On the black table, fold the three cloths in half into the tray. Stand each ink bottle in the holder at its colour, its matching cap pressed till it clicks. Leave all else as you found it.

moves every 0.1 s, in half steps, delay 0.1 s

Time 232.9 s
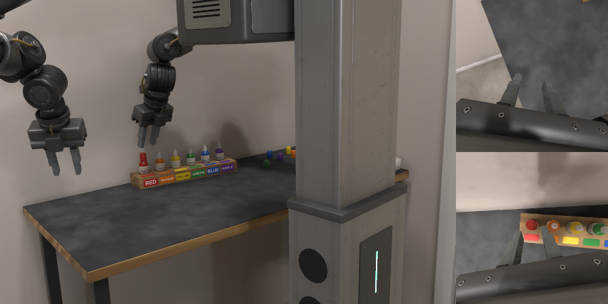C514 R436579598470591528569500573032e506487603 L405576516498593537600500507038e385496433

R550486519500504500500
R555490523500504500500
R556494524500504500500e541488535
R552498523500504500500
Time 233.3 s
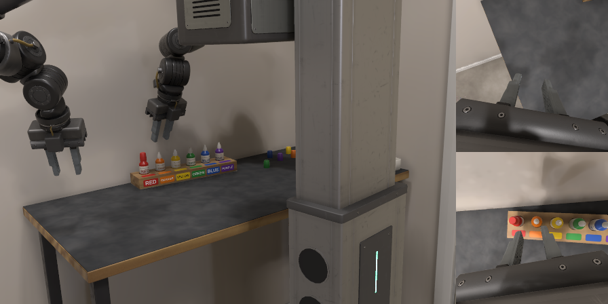C514 R447576602471591529571500571032e514486610 L405576516498593537600500507038e385496433

R552500526500506500500
R552502529500506500500
R557502530500506500500
R558502531500506500500
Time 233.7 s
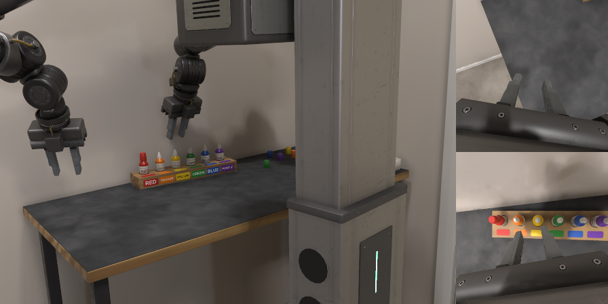C514 R458576607472591530573500568032e523485616 L405576516498593537600500507038e385497433

R559502533499506499500e552492526
R561502534500506500500e553492525
R561502537500506500500e558494523
R564504537500508500500e560494523
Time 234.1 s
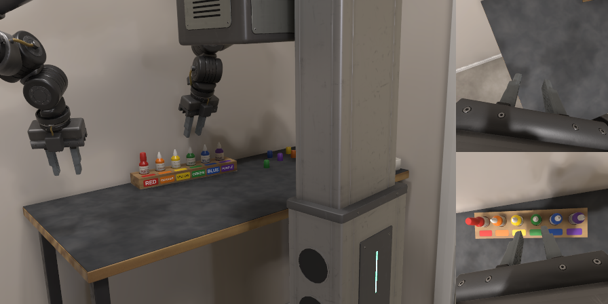C514 R471576614473591531576500565032e534483622 L405576516498593537600500507038e385496433

R563504538500508500500
R565504538500508500500
R565504538500508500500
R567504540500508500500
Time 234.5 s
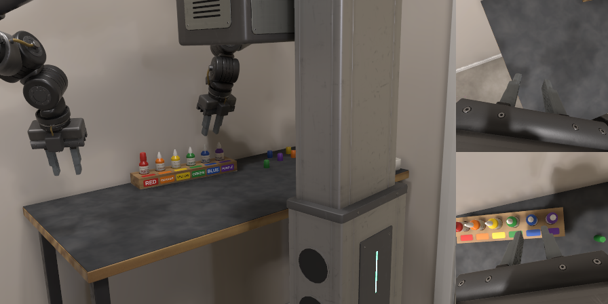C514 R484577622475591532580501560032e547483626 L405576516498593537600500507038e385496433

R566506541500508500500
R564506540500508500500e561492507
R565506538500508500500
R567504540500508500500
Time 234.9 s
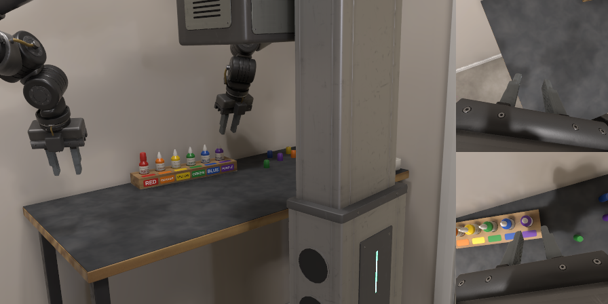C514 R497578630477591534583500556032e562482628 L405576516498593537600500507038e385496433

R565506538500508500500
R563506538500508500500
R565506538500508500500e558492496
R567508540500508500500e558488496
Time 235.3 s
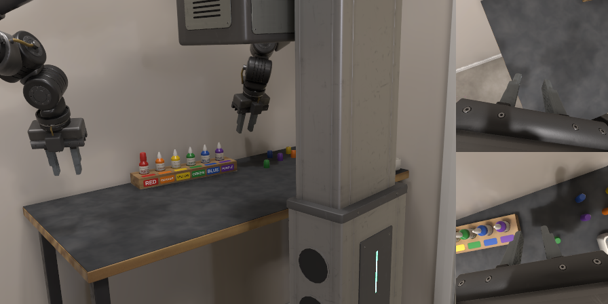C514 R511579638479591535586501551032e575481628 L405576516498593537600500507038e385496433

R568510541500508500500
R568510541500508500500
R568512541500508500500
R568514541500508500500
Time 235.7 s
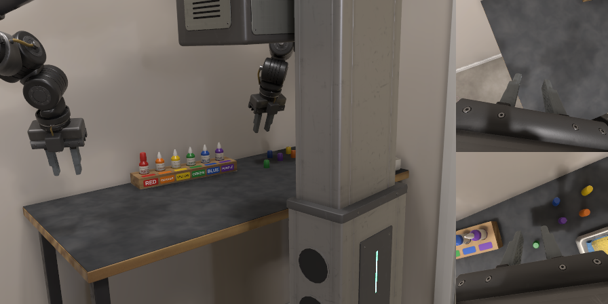C514 R525581647481591536589500546032e588479627 L405576516498593537600500507038e385497433

R565516538500508500500
R562518535500508500500e534496490
R557518533500508500500
R551518530500506500500
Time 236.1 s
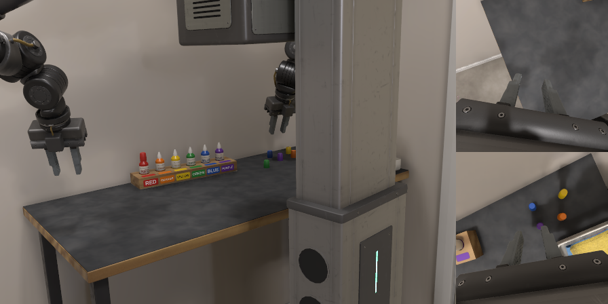C514 R539585654483591537591501540032e597479624 L405576516498593537600500507038e385497433

R547522529501506499500
R541522527
R536522522500502500500
R531522520501502501500
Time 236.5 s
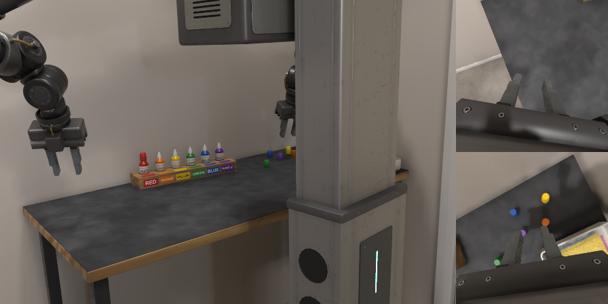C514 R548589660485591538593500537032e601480623 L405576516498593537600500507038e385496433

R522526517
R516530518500500500500
R511536518
R504538517
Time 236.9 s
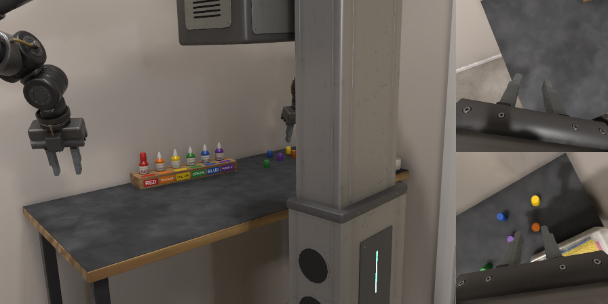C514 R553595664485591538593500537032e601483622 L405576516498593537600500507038e385496433

R500540511e473522503
R499534507
R499530504
R499528501
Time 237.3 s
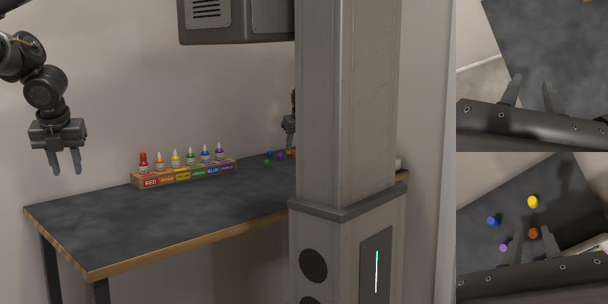C514 R553603667485591538593500537032e596487622 L405576516498593537600500507038e385496433

R497526503
R500522503
R499512501
hold
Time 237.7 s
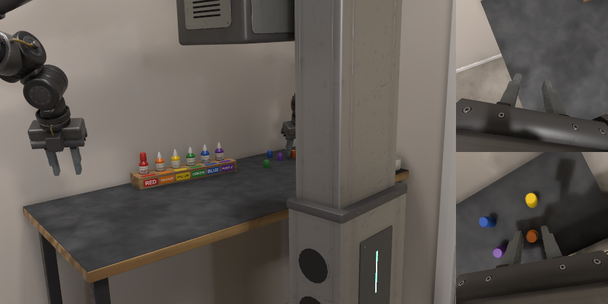C514 R552608667485591538593500537032e593492622 L405576516498593537600500507038e385496433

hold
R500498500500500500468
hold
hold
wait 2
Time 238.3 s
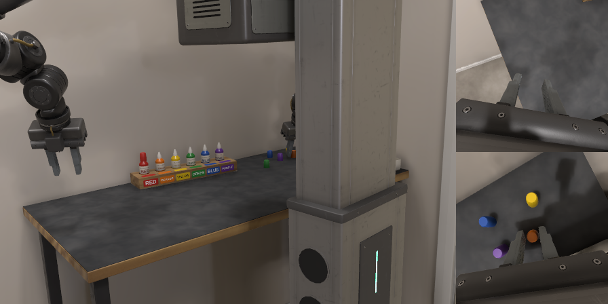C514 R552608667485591538593500537018e593492622 L405576516498593537600500507038e385496433

hold
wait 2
R501488499
R501474499
R500464500
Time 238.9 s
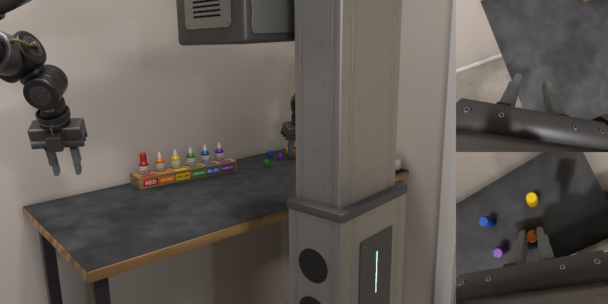C514 R552607667485591538593500537018e593492622 L405576516498593537600500507038e385496433

R499464499
R499462499
R494462497500498500500e513472504
R488458495e513470504
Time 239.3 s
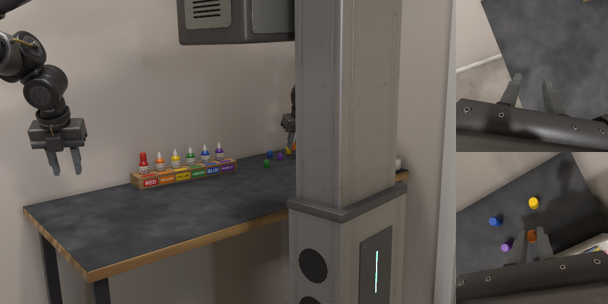C514 R552600667485591538593500537018e598487622 L405576516498593537600500507038e385496433

R480460490500496500500e506472505
R470458483500496500500e504478504
R461458478500496500500e499482504
R452462472500496500500e492484506
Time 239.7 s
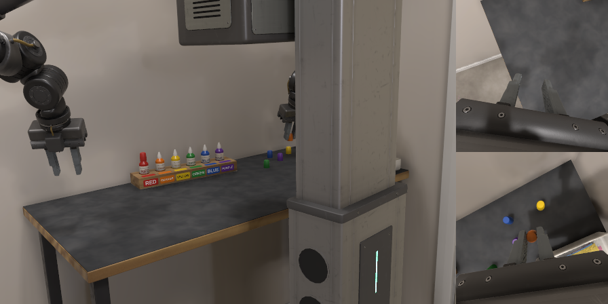C514 R548591665484591538592500539018e599481623 L405576516498593537600500507038e385497433

R445464471500494500500
R445472471499494499500
R446476470499494499500
R445480468500494500500
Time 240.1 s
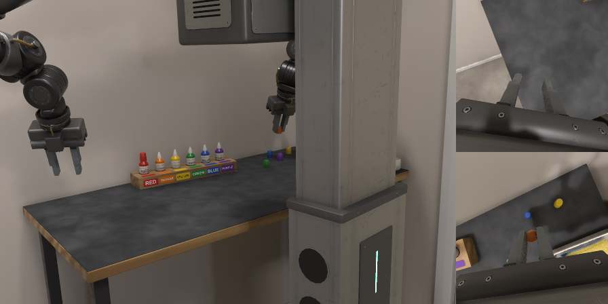C514 R538584659482591537591500542018e596478625 L405576516498593537600500507038e385496433

R442482469500494500500
R439482466500494500500
R435482465500492500500e451496512
R433486463500492500500e444498511
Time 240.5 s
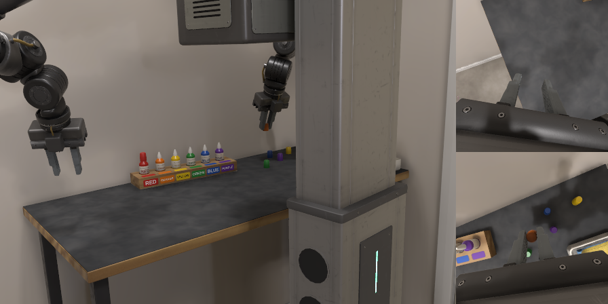C514 R526580653481591536589500546018e590478627 L405576516498593537600500507038e385496433

R432486462500492500500e445500509
R430488461500492500500e441500508
R432490462500492500500
R432494462500492500500
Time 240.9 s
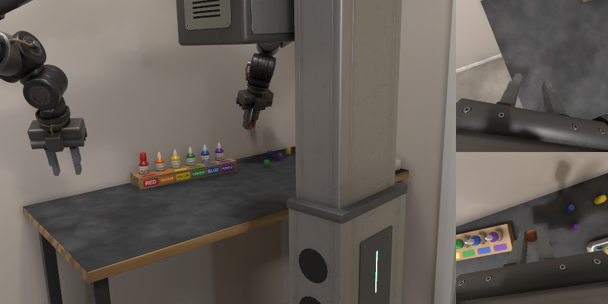C514 R511577645479591535586500551018e578478629 L405576516498593537600500507038e385496433

R430496461500492500500
R432498462500492500500
R430496463500492500500e430504496
R432498462500492500500e428502493
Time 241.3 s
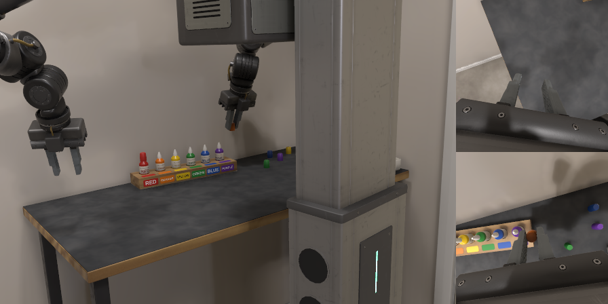C514 R497576637477591534583500556018e565480629 L405576516498593537600500507038e385496433

R432498462500492500500
R432498462500492500500
R435498465500494500500
R435498465500494500500
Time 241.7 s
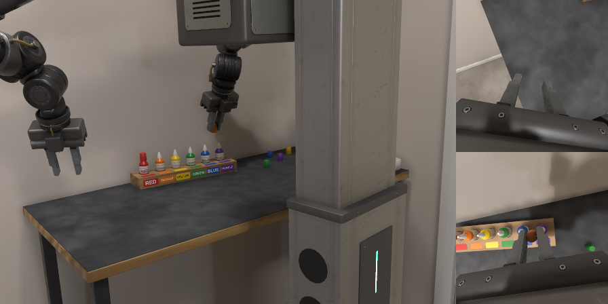C514 R483576629475591533579500561018e551481627 L405576516498593537600500507038e385497433

R438498465500492500500e438502481
R439498466500492500500e440500480
R439498466500492500500e441502479
R442498466500494500500e447506478
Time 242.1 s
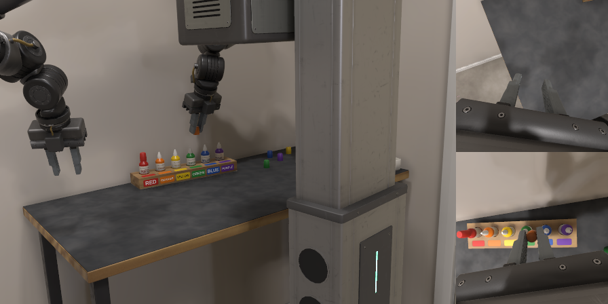C514 R469575622473591531576500565018e537482624 L405576516498593537600500507038e385496433

R445498468500494500500e448502477
R448500471500494500500
R451500471500494500500
R451502471500494500500
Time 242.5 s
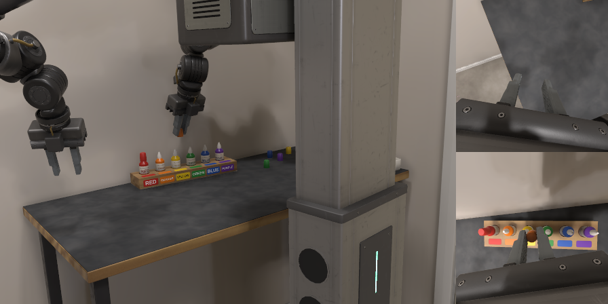C514 R457575616472591530573500568018e526483619 L405576516498593537600500507038e385496433

R452504472500494500500
R455510475500494500500
R462514479
R472520486
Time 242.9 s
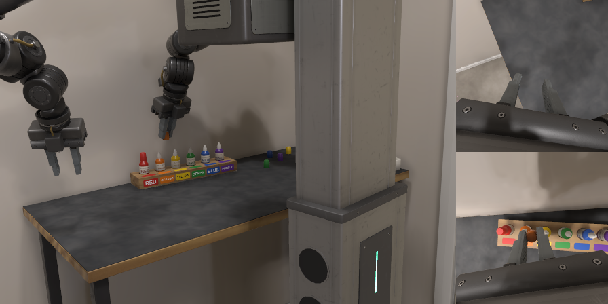C514 R447576610471591529570499571018e517485613 L405576516498593537600500507038e385496433

R484524491e484510485
R493528496
R496528499
R499518499
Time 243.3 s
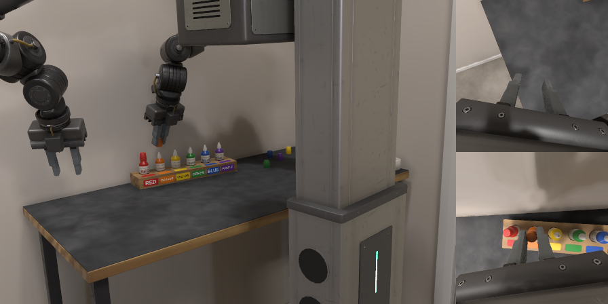C514 R443581608471591529570500572018e513488609 L405576516498593537600500507038e385497433

R500506500
hold
hold
R501502499
R501506499
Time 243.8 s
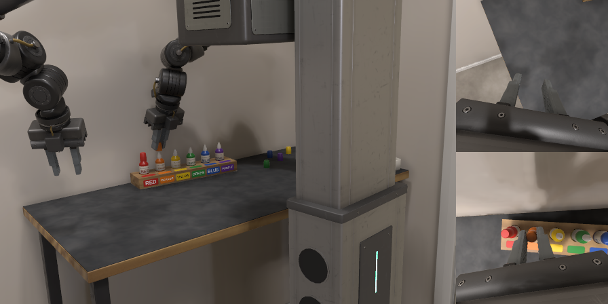C514 R443584608471591529570500572018e513489608 L405576516498593537600500507038e385497433

R500510500500498500500
R500512500
R500514500
R500514500
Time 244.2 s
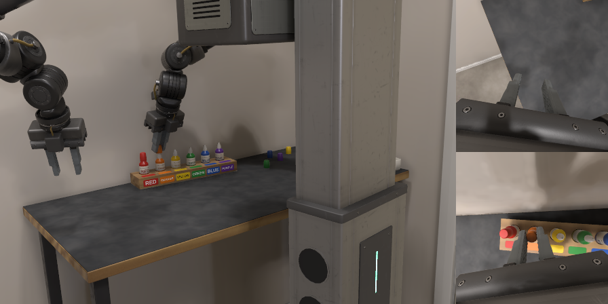C514 R443586607471591528569500572018e513490608 L405576516498593537600500507038e385497433

R500512500
R500512500
R500510500
R503508500
